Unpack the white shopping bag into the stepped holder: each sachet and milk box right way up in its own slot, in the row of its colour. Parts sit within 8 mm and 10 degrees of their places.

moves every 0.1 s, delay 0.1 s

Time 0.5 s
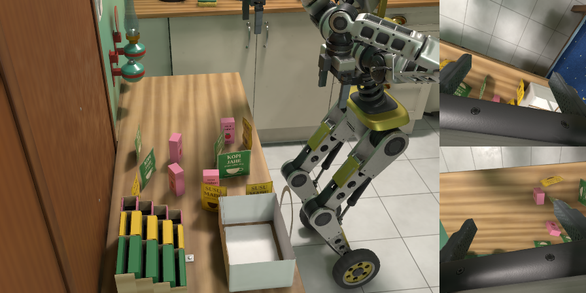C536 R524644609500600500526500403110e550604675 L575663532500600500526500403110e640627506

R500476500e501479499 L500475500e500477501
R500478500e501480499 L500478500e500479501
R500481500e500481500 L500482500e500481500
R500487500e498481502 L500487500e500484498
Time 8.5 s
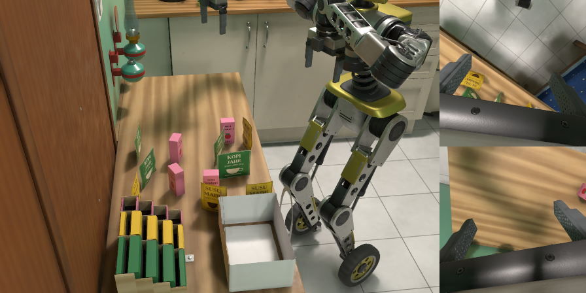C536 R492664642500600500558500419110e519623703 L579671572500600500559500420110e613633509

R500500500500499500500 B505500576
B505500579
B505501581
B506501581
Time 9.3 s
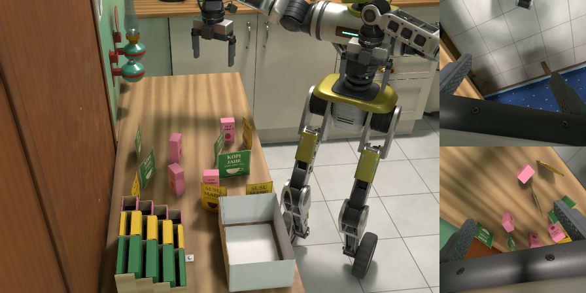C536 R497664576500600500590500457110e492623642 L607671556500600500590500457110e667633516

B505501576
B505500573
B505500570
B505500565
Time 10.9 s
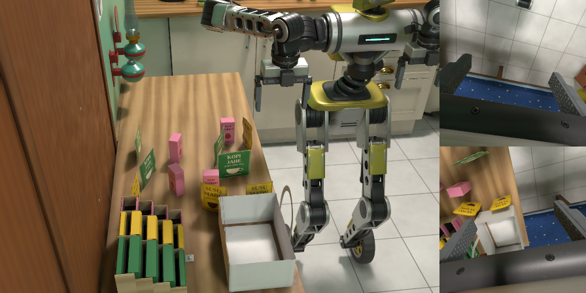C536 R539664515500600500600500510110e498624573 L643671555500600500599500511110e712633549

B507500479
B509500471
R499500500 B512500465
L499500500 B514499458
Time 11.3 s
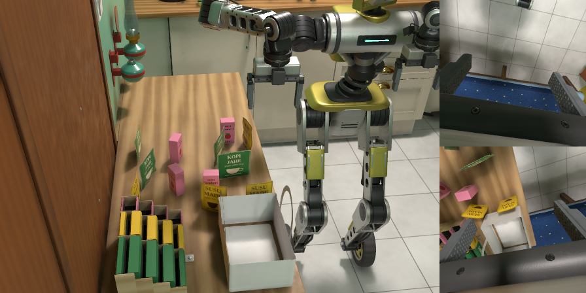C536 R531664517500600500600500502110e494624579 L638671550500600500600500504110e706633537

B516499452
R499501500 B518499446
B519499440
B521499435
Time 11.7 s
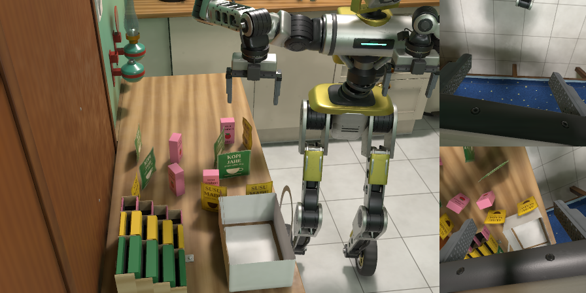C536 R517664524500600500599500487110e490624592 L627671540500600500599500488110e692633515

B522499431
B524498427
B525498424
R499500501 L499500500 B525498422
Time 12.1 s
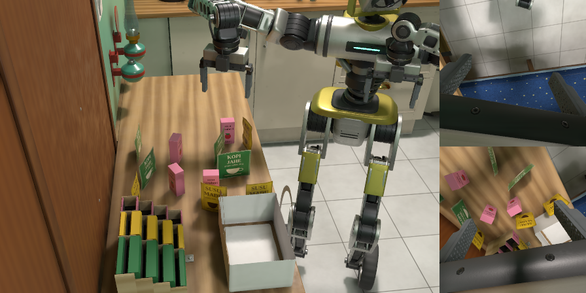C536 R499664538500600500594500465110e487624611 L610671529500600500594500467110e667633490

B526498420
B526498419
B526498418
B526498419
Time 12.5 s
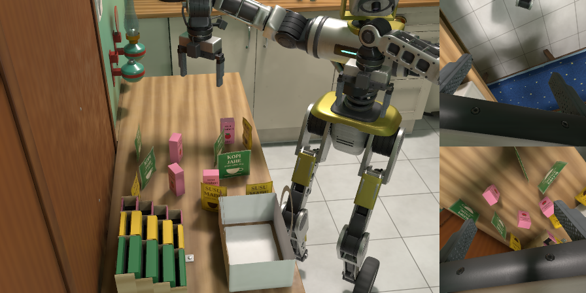C536 R482664558500600500582500443110e489624632 L587671522500600500583500444110e633633470

B526498420
B526498422
B525499425
B523499429
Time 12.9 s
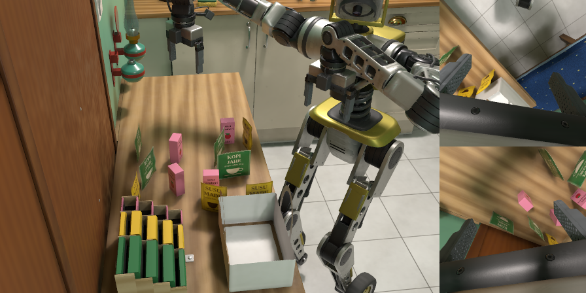C536 R471664582500600500566500425110e496624650 L564671520500600500567500426110e596633459

B522498432
R500500500 B521498436
B519499442
R500500499 B517500448
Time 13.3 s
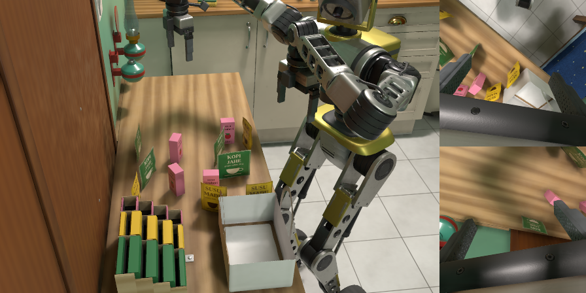C536 R467664603500600500549500413110e505624664 L545671523500600500550500414110e565633457

B515500453
B513499459
R500500500 B511499467
B508500474
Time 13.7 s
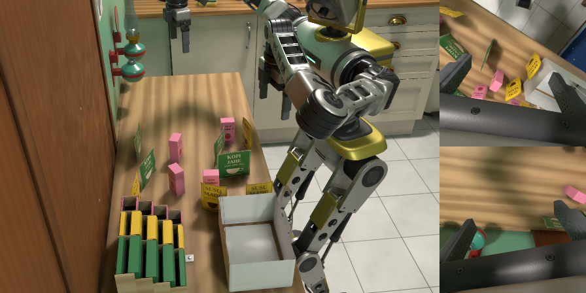C536 R467664617500600500536500407110e512624672 L533671527500600500538500407110e545633459

L501500499 B506500481
B504500489
R499500499
hold
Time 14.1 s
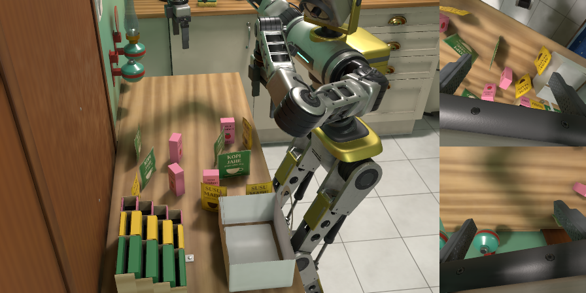C536 R467664622500600500532500405110e514624674 L529671529500600500533500406110e539633460

hold
hold
hold
L494512502500501500460
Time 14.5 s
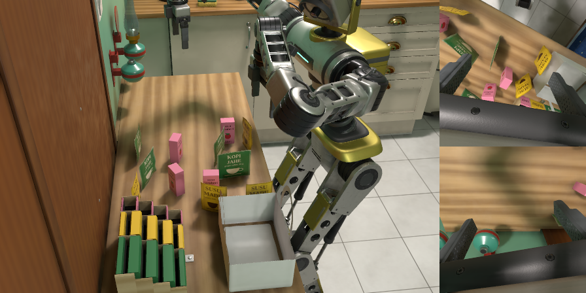C536 R467664621500600500532500405110e514624674 L529671529500600500533500406110e540633460

L488525504500502500460
L481539505500503500460
L476550507500505500460
L475556508500506500460
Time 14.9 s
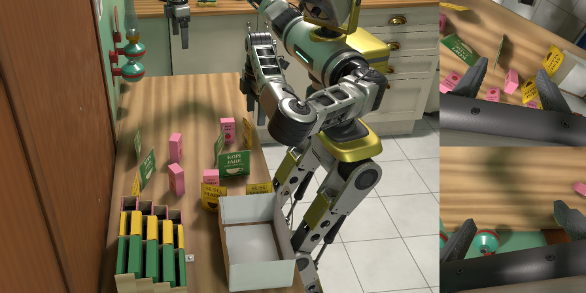C536 R467664621500600500532500405110e514624674 L521688531501600500529500404039e536643462

L475554507500506501488
L480544506e494522508
L486531504500502501500e496514506
L493516502e498506503
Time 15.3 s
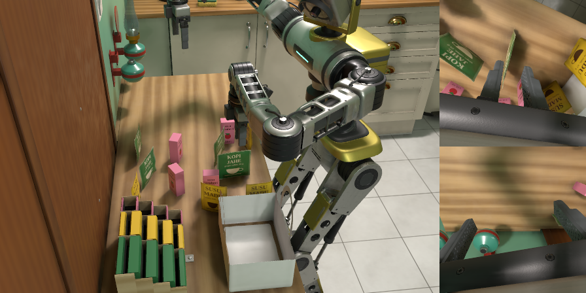C536 R467664621500600500532500405110e514623674 L513707534500600500523500403027e533654465

hold
L499499500
hold
L499501500500500500497
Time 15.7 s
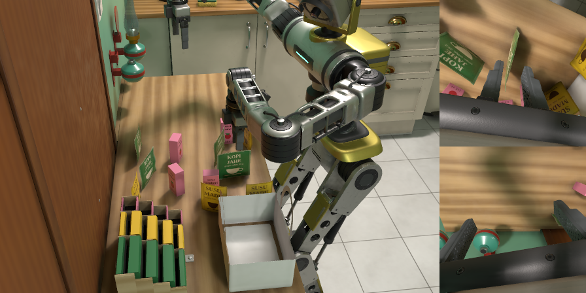C536 R467664621500600500532500405110e514624674 L512708534500600500522500403027e532654465

L498507500501500500496
L496515499
L495523498500499500497
L495528499
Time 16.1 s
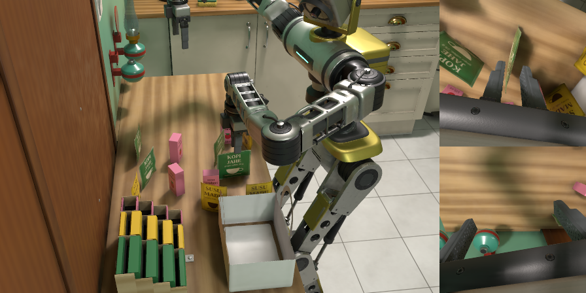C536 R467664621500600500532500405110e514624674 L511715534500600500523500403020e533658465

L496526500500500500497
L498519500
L499510500500500500497
hold
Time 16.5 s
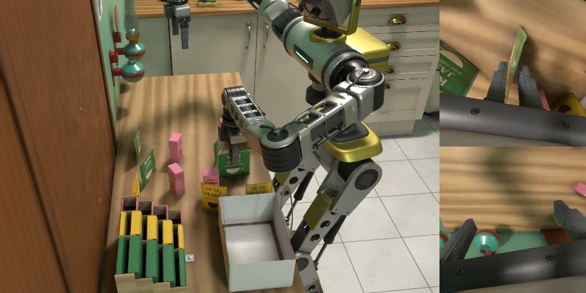C536 R467664621500600500532500405110e514624674 L509723534500600500523500403014e533662466

L500500500500500501497
hold
L501500500500500500497
hold
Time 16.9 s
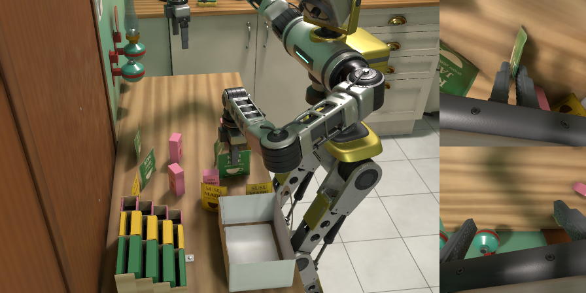C536 R467664621500600500532500405110e514624674 L509723534500600500523500403005e533662466

L500500500500500500497
hold
hold
hold
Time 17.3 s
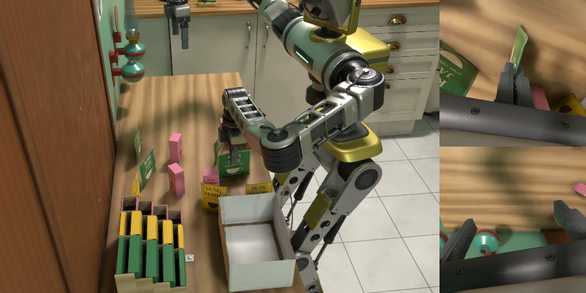C536 R467664621500600500532500405110e514624674 L509723534500600500523500403002e533662466

hold
L499486499500500500509
L497470497
L489456492
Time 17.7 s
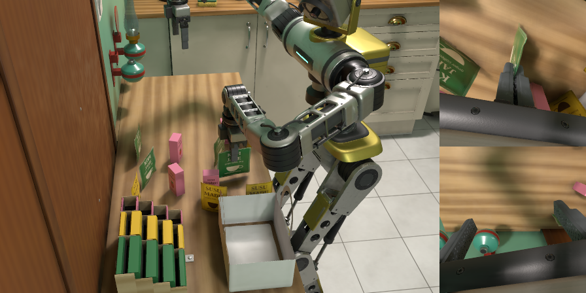C536 R467664621500600500532500405110e514624674 L509717533499600500523500403002e533659465

L480449485500499499500
L467455475500495499500
L457467467500490500500
L451481462500483500500
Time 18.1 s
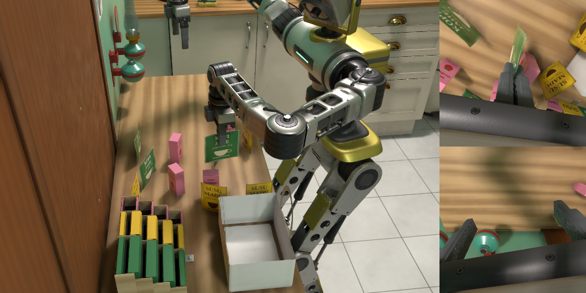C536 R467664621500600500532500405110e514624674 L495698523500600501531500405002e535649462

L449492458500477500500
L453499452499472501500
L459501447499468501500
L470502441499465501500
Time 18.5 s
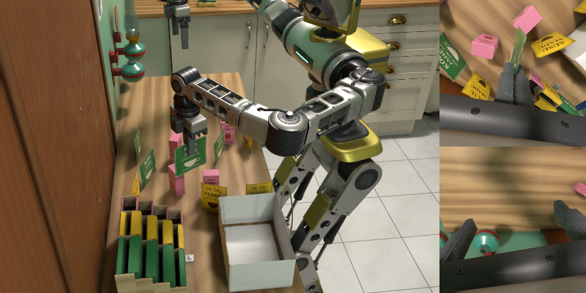C536 R467664621500600500532500405110e514624674 L475695502500600501566501425002e535648462

L480503436499465500500
L491504433499465500500
L501504432499466500500
L505504432499468501500
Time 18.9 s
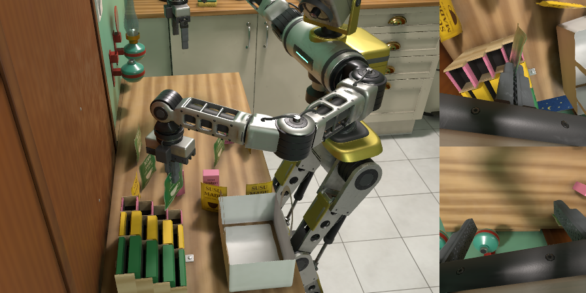C536 R467664621500600500532500405110e514624674 L470697473500600501595500470002e540648457

L506503433500471501500
L507504435500476500500
L507506438500481500500
L505508451499489500500
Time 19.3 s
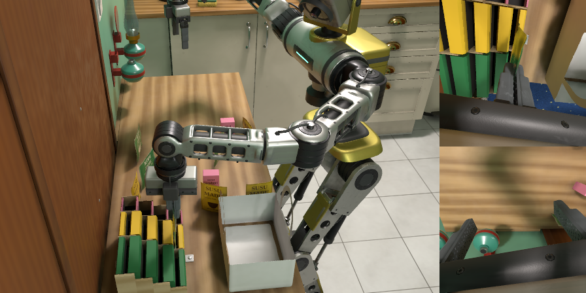C536 R467664621500600500532500405110e514624674 L473699444500600501600500508002e545649453

L503509467
L501506484
L500502495
hold
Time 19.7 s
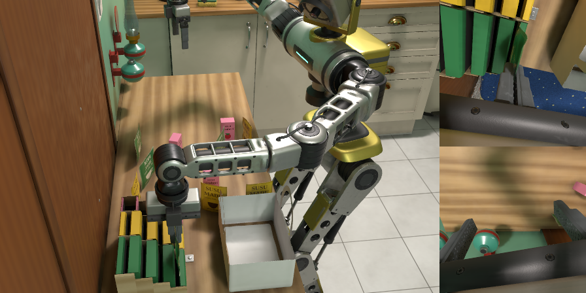C536 R467664621500600500532500405110e514624674 L474701434500600500599500511002e544649454

hold
hold
L500507502494500499500
L500514503488500499500
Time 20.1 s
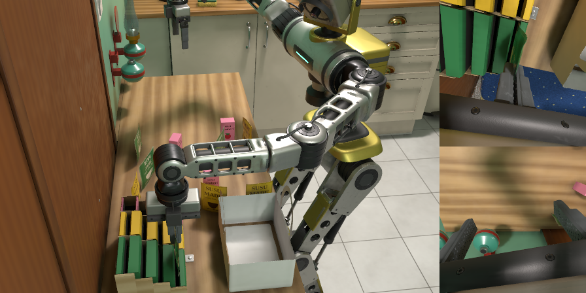C536 R467664621500600500532500405110e514624674 L474702435500600496599500511002e544650453

L499517502491500499500
L499516502
L499512504
L499509504502500500500
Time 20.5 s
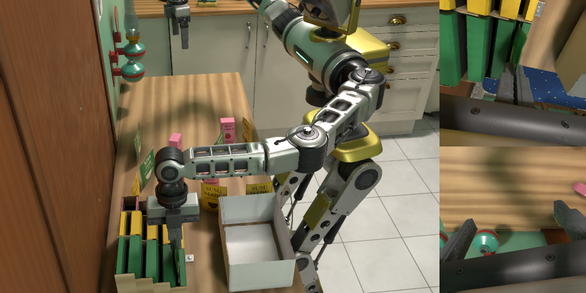C536 R467664621500600500532500405110e514624674 L474709436501599489599500511002e544652453

L499511500505500499500
L499514496508500498500
L498515496508500498500
L498513496505500498500
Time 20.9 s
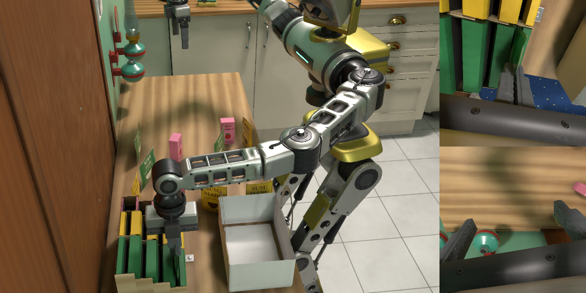C536 R467664621500600500532500405110e514624674 L473715435503600499599497511002e540655457

L499508498502500499500
hold
hold
hold
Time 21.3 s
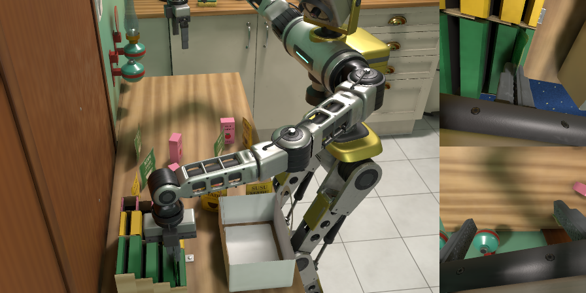C536 R467664621500600500532500405110e514624674 L473717434504600500599496510002e538656459

hold
L500500500500500500525
hold
hold
hold
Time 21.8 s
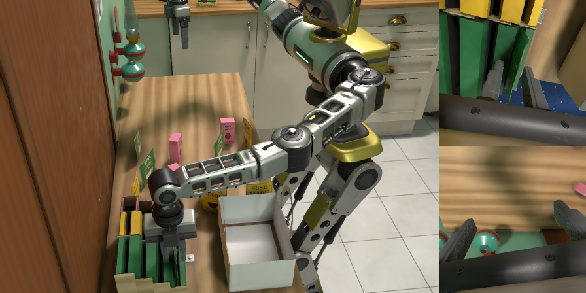C536 R467664621500600500532500405110e514624674 L473717434504600500599496510027e538656459

L500494504
L499485511
L497480525500499500500
L495482544
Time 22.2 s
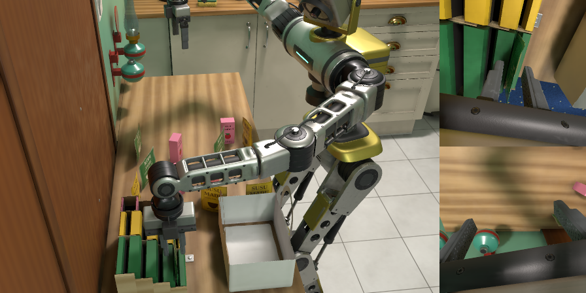C536 R467664621500600500532500405110e514624674 L472711440504600500599496511027e540654457

L494487557500498500500
L494492562501497500500
L494496564501497501500e493495506
L496498565500497501500e491497509
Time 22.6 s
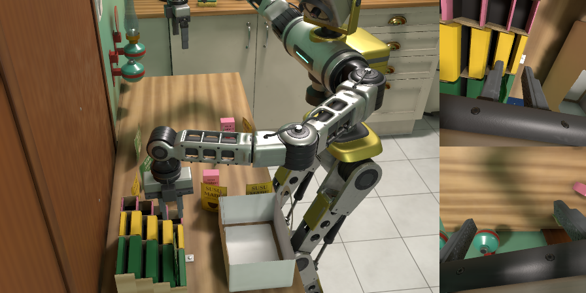C536 R467664621500600500532500405110e514624674 L469707467503600501599497514027e539652458

L501498565500497500500
L507499564501497500500
L514500562501496501500
L520500560500496501500
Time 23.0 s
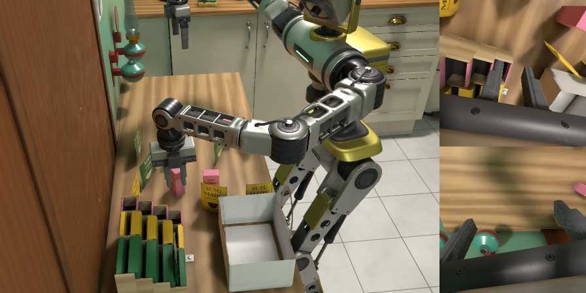C536 R467664621500600500532500405110e514623674 L472707496502600501598498519027e535653462

L526500557500496500500
L532500555500496500500
L536500554500496500500
L537500553501496500500
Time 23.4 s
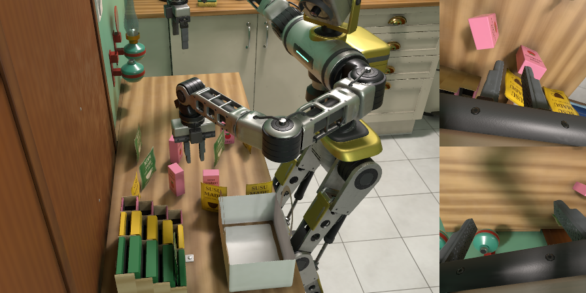C536 R467664621500600500532500405110e514623674 L486707521501600500597499525027e532654466

L537500552501496500500
L537500552500496500500e485499521
L537500553500497500500
L536499553500497501500
